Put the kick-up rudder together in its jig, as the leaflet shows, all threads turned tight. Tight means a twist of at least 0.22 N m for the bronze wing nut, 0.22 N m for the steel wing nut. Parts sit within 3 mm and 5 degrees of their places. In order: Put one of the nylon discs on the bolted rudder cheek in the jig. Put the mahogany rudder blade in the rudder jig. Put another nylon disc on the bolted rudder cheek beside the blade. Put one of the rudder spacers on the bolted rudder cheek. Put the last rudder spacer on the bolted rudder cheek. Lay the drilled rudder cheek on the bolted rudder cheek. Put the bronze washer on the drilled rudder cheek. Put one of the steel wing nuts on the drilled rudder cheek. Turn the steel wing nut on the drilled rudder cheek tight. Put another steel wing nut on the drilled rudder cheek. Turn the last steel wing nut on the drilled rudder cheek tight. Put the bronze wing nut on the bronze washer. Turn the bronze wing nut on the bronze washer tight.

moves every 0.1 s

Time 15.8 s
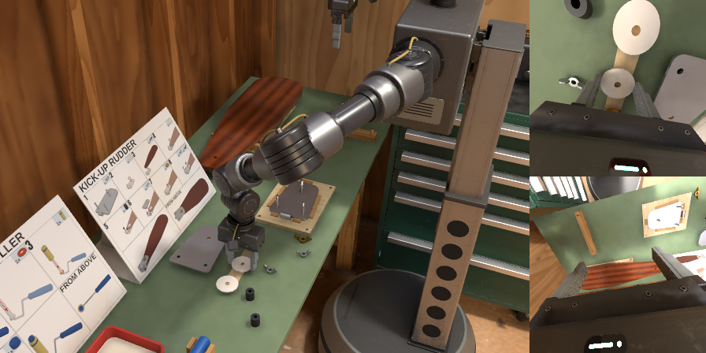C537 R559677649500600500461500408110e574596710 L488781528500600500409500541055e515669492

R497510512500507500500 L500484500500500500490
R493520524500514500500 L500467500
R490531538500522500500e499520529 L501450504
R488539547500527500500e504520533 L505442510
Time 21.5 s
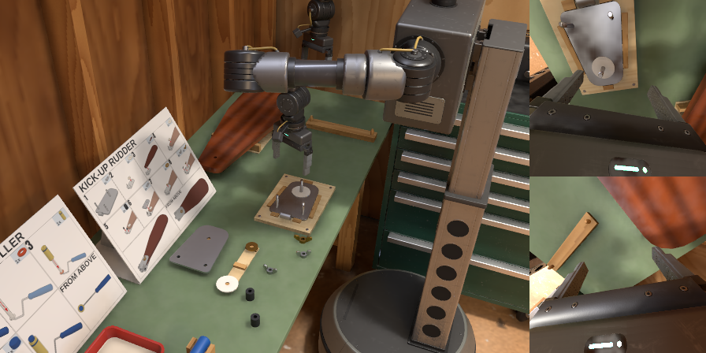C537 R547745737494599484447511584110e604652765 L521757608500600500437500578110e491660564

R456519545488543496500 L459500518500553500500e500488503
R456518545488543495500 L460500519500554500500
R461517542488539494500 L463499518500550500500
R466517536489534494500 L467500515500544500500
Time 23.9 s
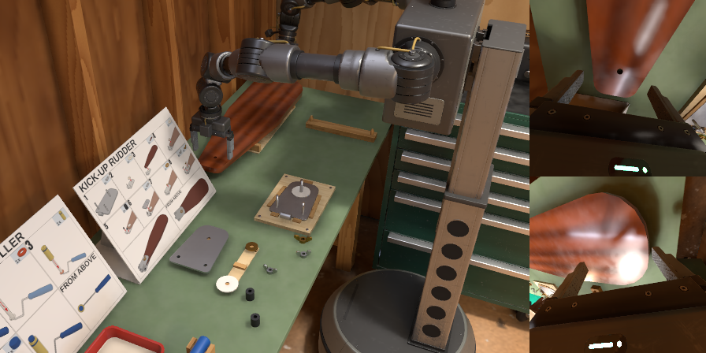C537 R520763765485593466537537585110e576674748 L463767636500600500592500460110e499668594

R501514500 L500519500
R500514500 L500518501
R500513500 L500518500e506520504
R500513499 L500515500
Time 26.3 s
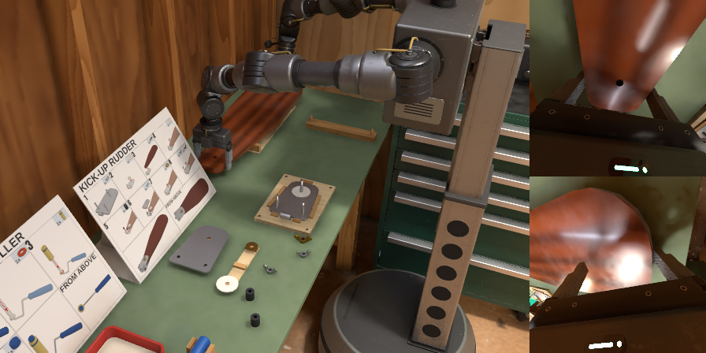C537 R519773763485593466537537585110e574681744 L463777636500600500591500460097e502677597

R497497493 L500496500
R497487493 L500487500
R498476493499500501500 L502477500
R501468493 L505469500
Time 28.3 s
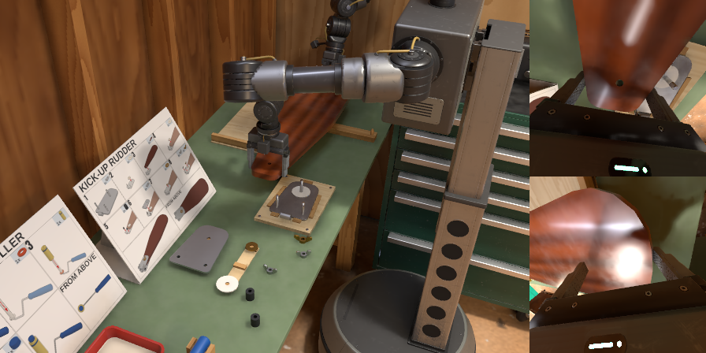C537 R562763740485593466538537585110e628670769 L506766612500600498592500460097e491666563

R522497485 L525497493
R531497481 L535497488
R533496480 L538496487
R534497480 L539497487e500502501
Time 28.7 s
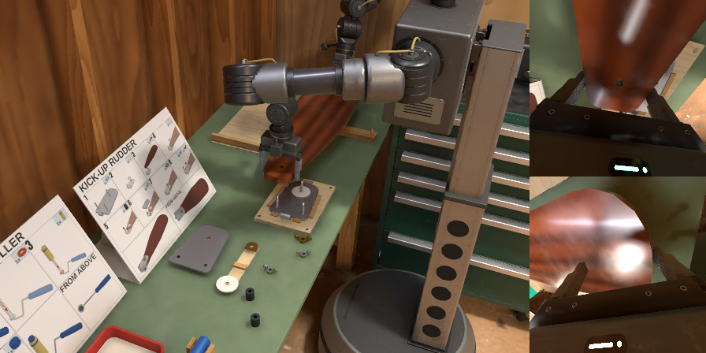C537 R573763734485593467538536585110e637670770 L517766607499600498592500460097e491668562

R533498480 L537498488
R528501483 L531501490
R521503486 L525503493
R511502490 L515502498502500499500
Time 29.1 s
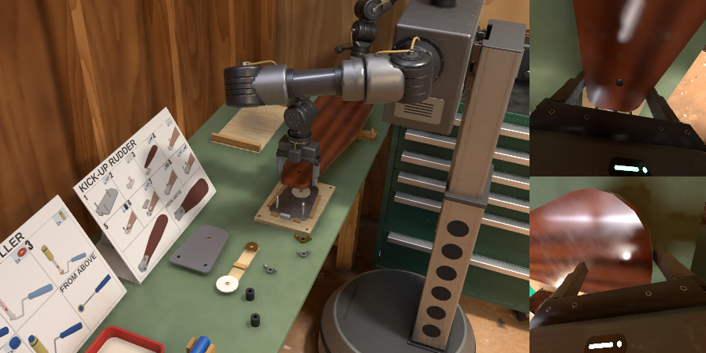C537 R583763729485593467538536585110e646669769 L527767602499600498592500460097e491670564

L507500501
L502498503
hold
hold
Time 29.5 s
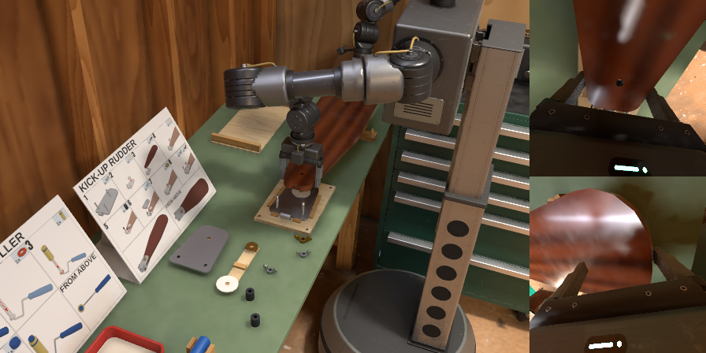C537 R585764728485593467538537585110e647669769 L529767601500600498592500460097e491671564

R499499496 L502499504
R499501497 L503501504
R498503497 L503503504
R498504496 L502504503
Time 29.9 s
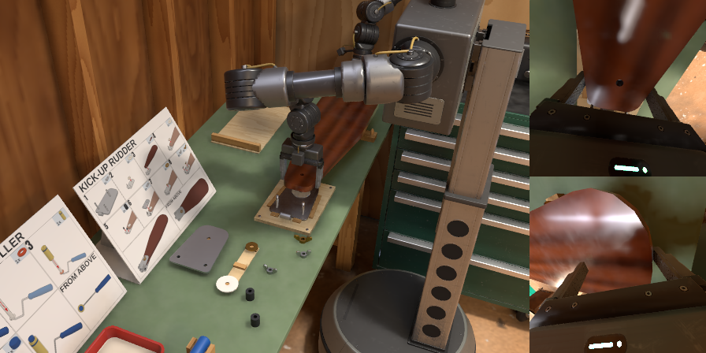C537 R586765729485593467538537585110e647670769 L530769601500600498592500460097e492672564

R498504496 L501504503
R499504496 L502504503
R499503496e495498501 L502503504
R499504496e496498501 L502503504
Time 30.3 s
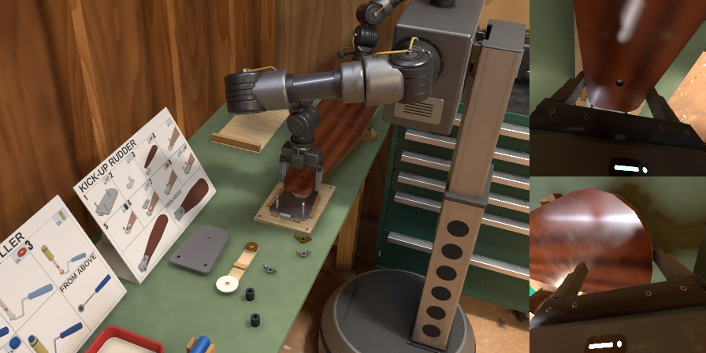C537 R586768728485593466538537585110e646670769 L530771601500600498592500460097e492674564

R498503497e496501500 L502503504
R498504496 L502504503
R498504496 L502504503
R498504496 L502504503
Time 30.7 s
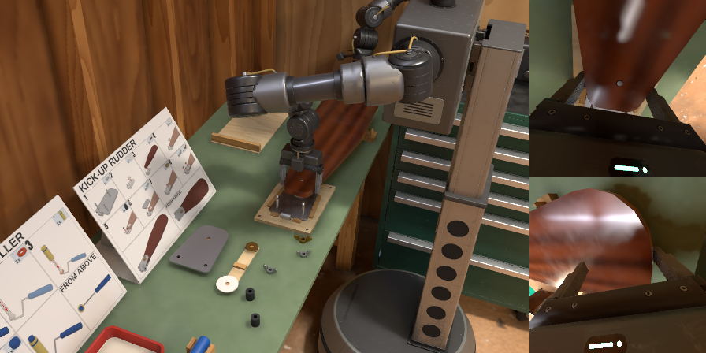C537 R586770729485593466538537585110e644671769 L530773601500600499592500460097e492676563

R498504496 L502504504
R499504496 L502504504
R499504496 L502503503
R498503496 L502503503
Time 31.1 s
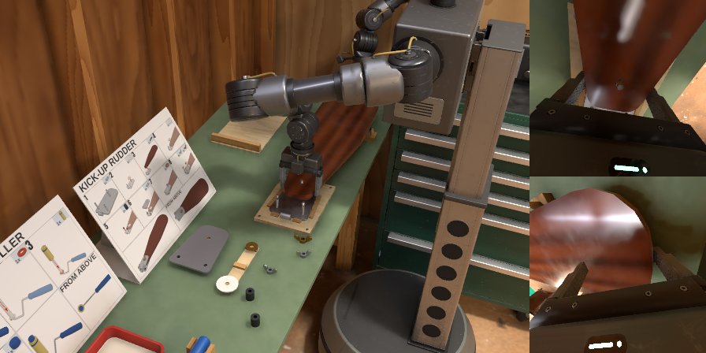C537 R586773729485593466538537585110e644672769 L530776601500600498592500460097e493678563

R498503496 L502504503
R498503497 L501504504
R498504496 L502504504
R498504496 L502503504
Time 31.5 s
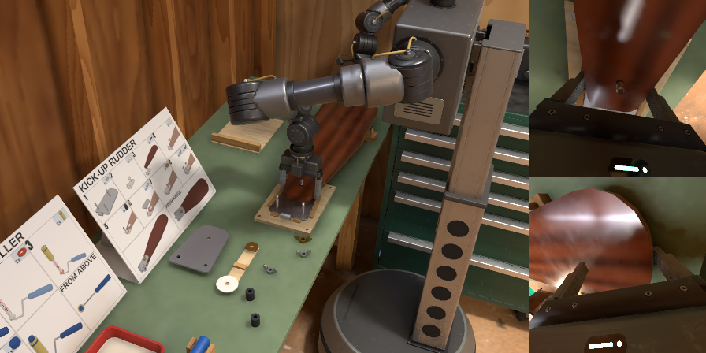C537 R586775729485593466538537585110e643673769 L530778601500600499592500460097e493680563

R498503496 L502502503
hold
R501499499500500500500 L500500499500500500500
hold
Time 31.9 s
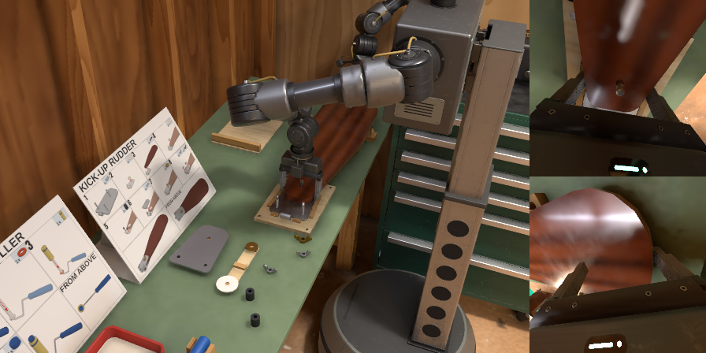C537 R586776729485593467538536585110e642674769 L530779601499600499592500460097e493681563

hold
hold
R499500500
hold
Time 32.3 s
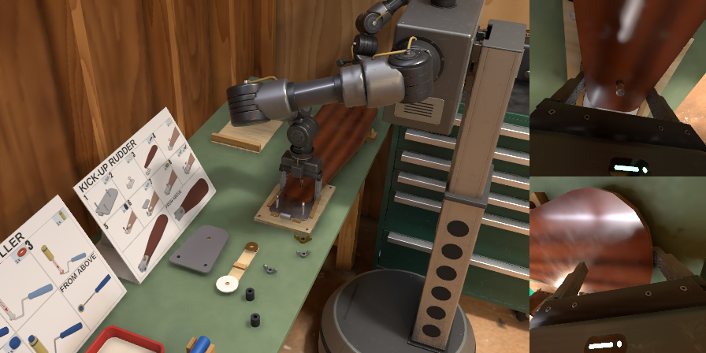C537 R586776728485593467537536585110e643674769 L530779601499600499592500460097e493681562

L500500500500500500512
hold
hold
hold
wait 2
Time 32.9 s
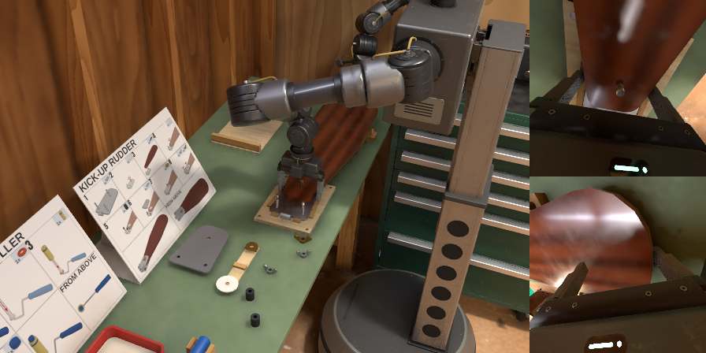C537 R586776729485593467538537585110e642674769 L530779601499600499592500460109e493681562

R501499502 L501496499
R505496509 L501485499
R507488514 L500471500
R505469511 L500459501501500500500
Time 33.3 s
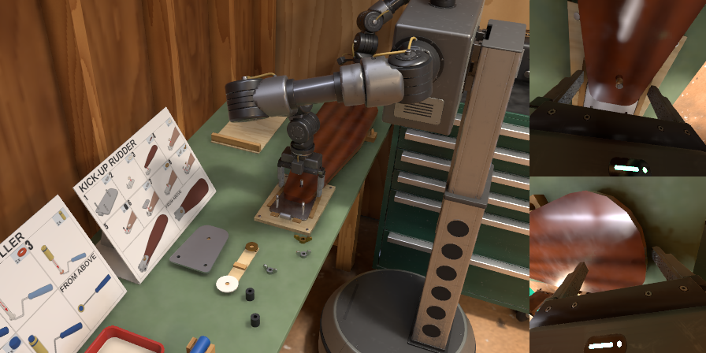C537 R587774732485593467538536585110e645672769 L530774601499600499592500460109e492677563

R499453501501500499500 L500455501
R491446490505500498500 L500461499
R483449481508500496500 L499473499
R475457474512499494500 L499487499
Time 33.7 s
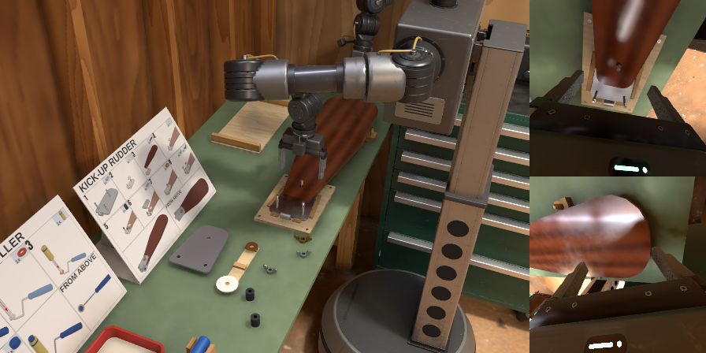C537 R585755729487595472539531587110e646666770 L530758601499600500592501460109e491664563

R470464471514499493500e424486501 L499496500
R467467469516500493500e406476494
R470469472515500493500e405463483
R476474476513500494500e418459478
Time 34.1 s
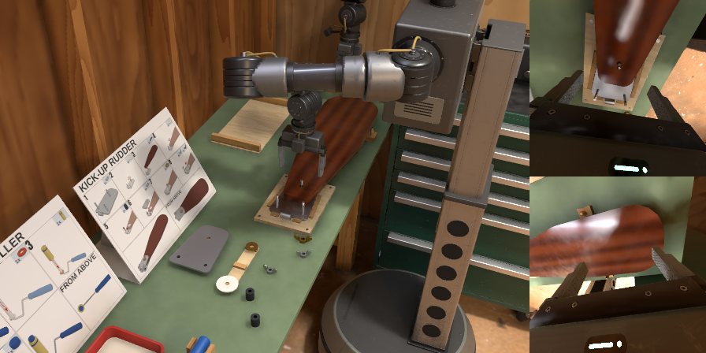C537 R572741718496600491540510591110e614657768 L530757601500600500592500460109e491663563

R484481483510500496500e441466478
R493490491e470481486
Re490493494
R501500501
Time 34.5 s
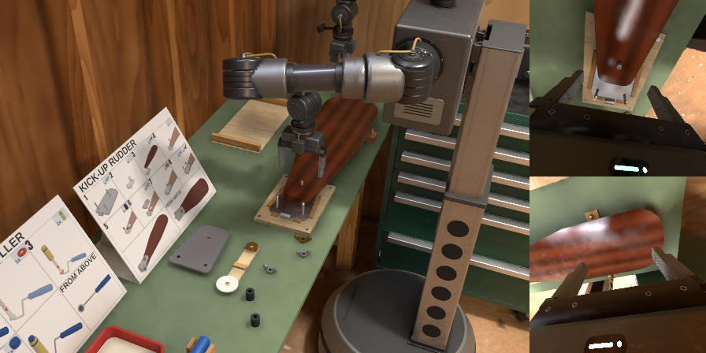C537 R568736714499600500541500591110e598648762 L530757601500600500592500460109e491664563

hold
hold
B500500507
B500500520
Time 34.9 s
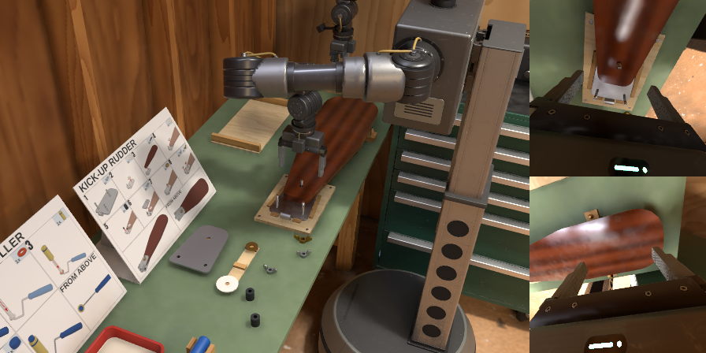C537 R568736714499600500540500592110e598648762 L530757601500600500592500461109e491663562

R499500499 B500500532
B500500531
B499500518
R501500500 B492500505
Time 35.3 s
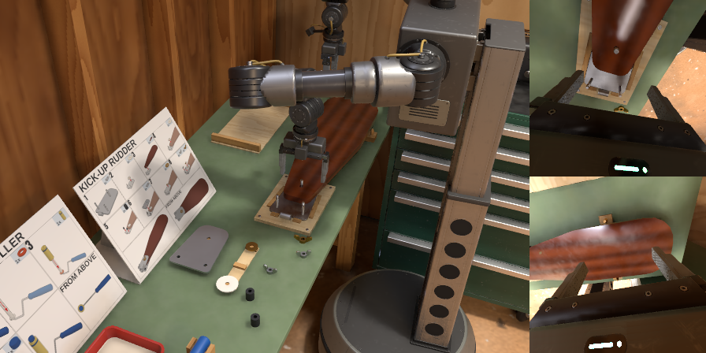C537 R560736709499600500533500594110e586648759 L531757593500600500595500467109e495664552

B478500500
R505499502500500500500 B466500499
B464500499
B474500499
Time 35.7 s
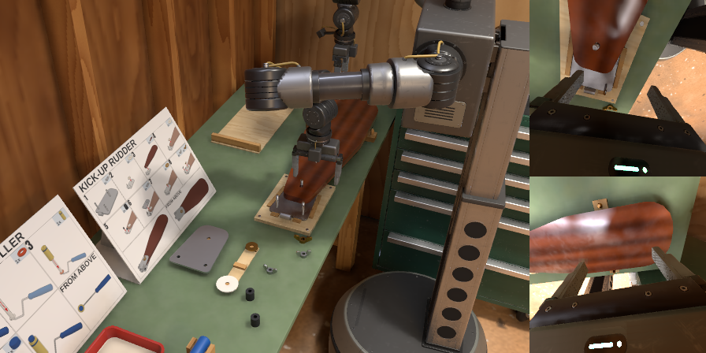C537 R571736706500600500533500594110e597648756 L542757590500600499595500468109e506664548

R498500498
hold
hold
hold
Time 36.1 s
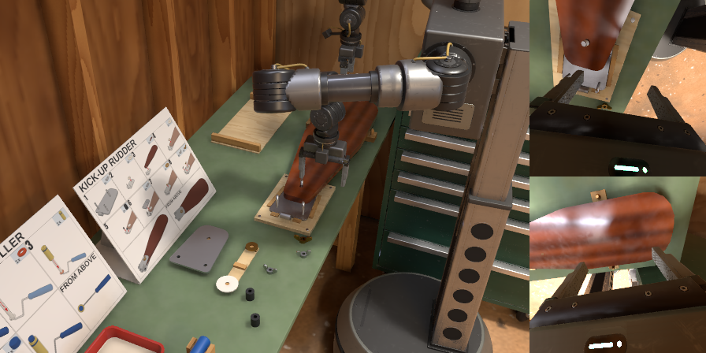C537 R572737705500600500533500594110e600648755 L543758589500600499595500468109e509664548

hold
hold
hold
hold
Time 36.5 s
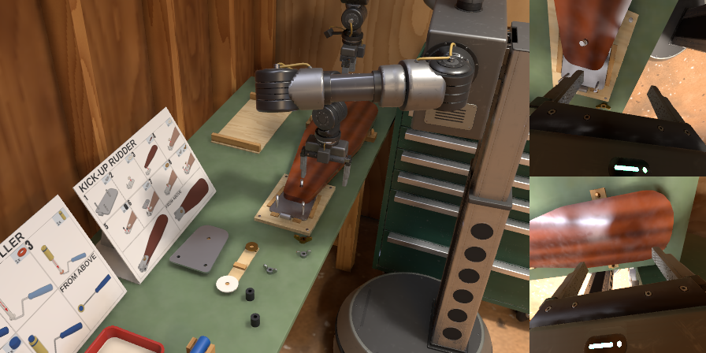C537 R574736704499600500533500594110e600648755 L545757588499600500595501468109e509663548

hold
hold
hold
L491499486500498500466
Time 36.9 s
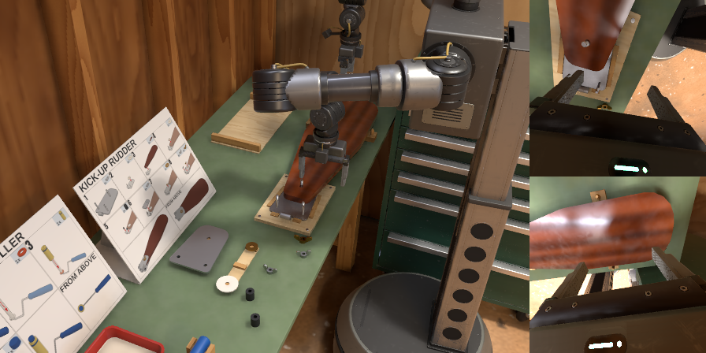C537 R574736704500600500533500594110e600648755 L544757589500600500595500468109e508664548

L477500472500497500500
L464501457500495500500
L458501449500494500500
L455500444500494500500
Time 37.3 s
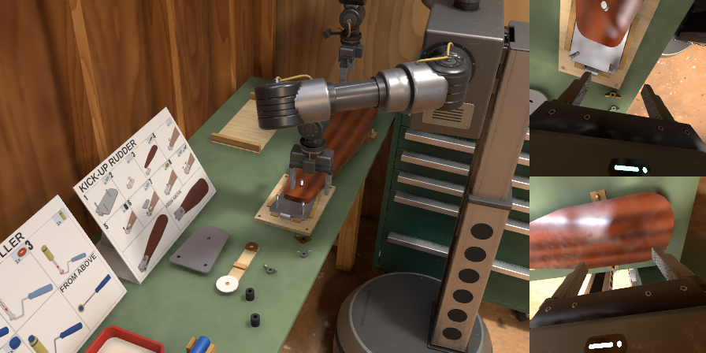C537 R573736704500600500533500594110e600648755 L532758574500600499596500473078e511662525

L456499444500494500500e525492430
L456499445500494501500e527491440
L455499446500493501500e526492450
L455500445500494500500e525496459
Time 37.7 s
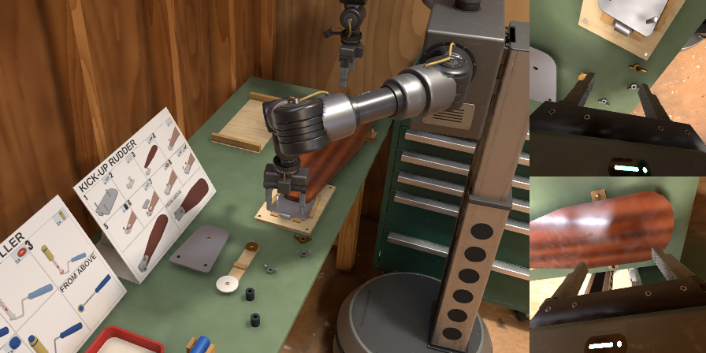C537 R574736704500600500533500594110e600648755 L514757553500600500598500482075e521659500

L455500445500494500500e522498467
L455500445500494500500e517497474
L456500446500493501500e513497482
L456501446499493501500
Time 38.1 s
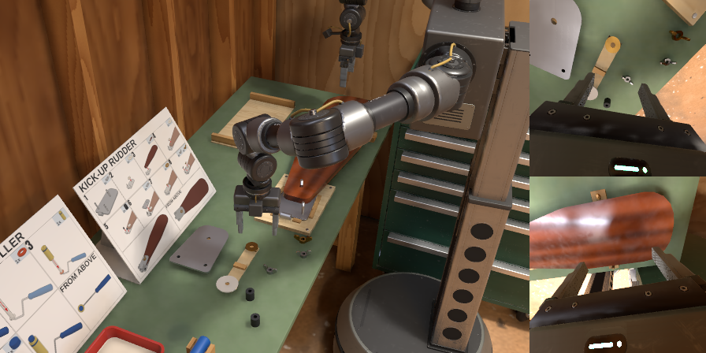C537 R574736704500600500533500594110e600648755 L496757531500600501600500490075e529658489

L457505447499494501500
L462520455500495500500
L470536465500496500500
L483542479
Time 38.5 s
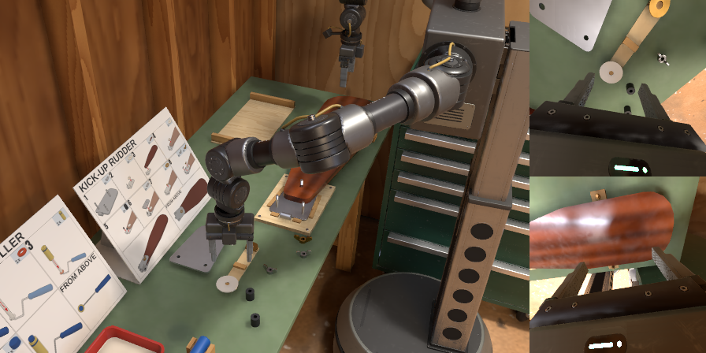C537 R574736704500600500533500594110e600648755 L481764512501600501600499498075e528662490

L493537492
L499523500
hold
hold
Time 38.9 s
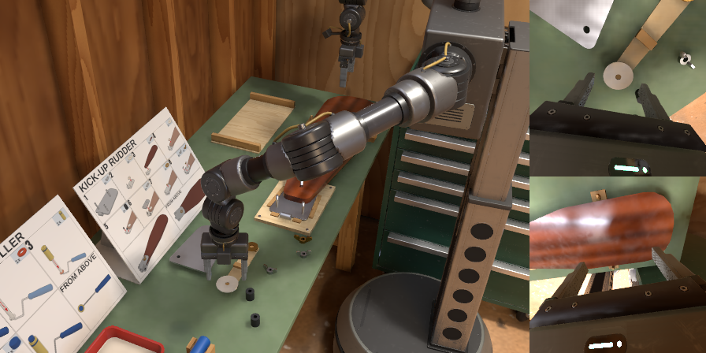C537 R573736704500600500533500594110e600648755 L479774510500600500600500498075e526668494

hold
hold
L501507500
L503513500
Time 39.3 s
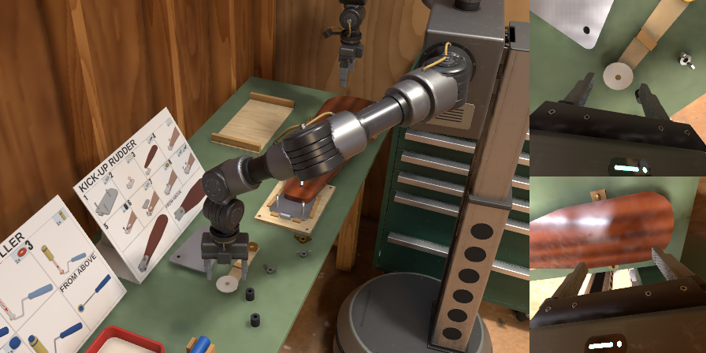C537 R574736704500600500533500594110e600648755 L479775510500600500600500498075e526669494

L503516500
L501514500
L500509500
hold
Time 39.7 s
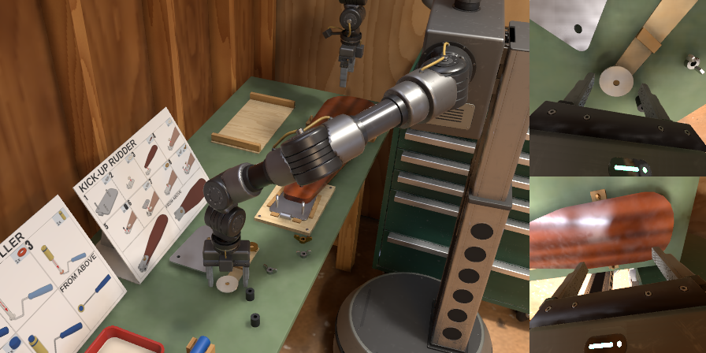C537 R574736704500600500533500594110e600648755 L480781510500600500600500498075e525672495

hold
hold
L500500500500500500460
L500500500500500500460
L500500500500500500460
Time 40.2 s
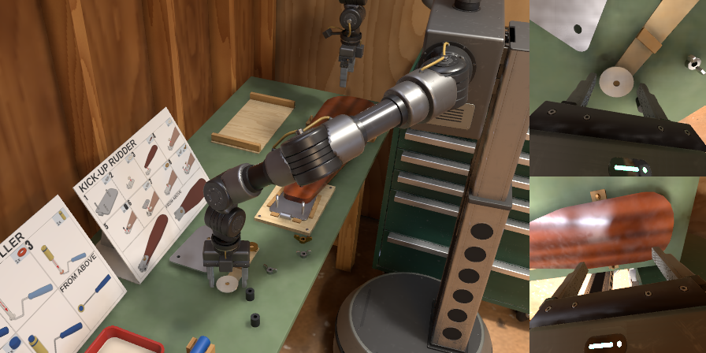C537 R574736704500600500533500594110e600648755 L480781510500600500600500498063e525672495

L500500500500500500460
L500500500500500500460
L500500500500500500490
L500491500500500500490
L500477500500500500490
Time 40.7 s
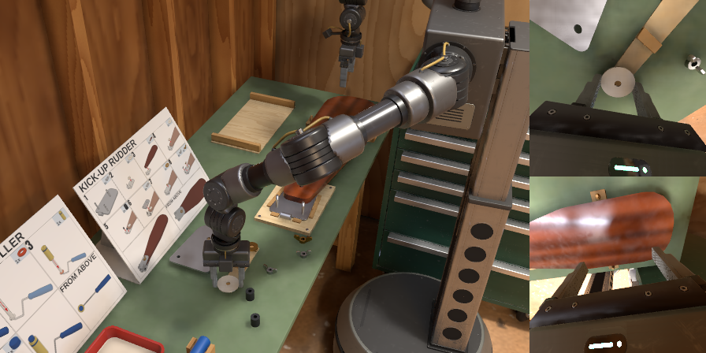C537 R574736704500600500533500594110e600648755 L480781510500600500600500498054e525672495

L501459502
L503445504
L508446514
L517460530e504477493
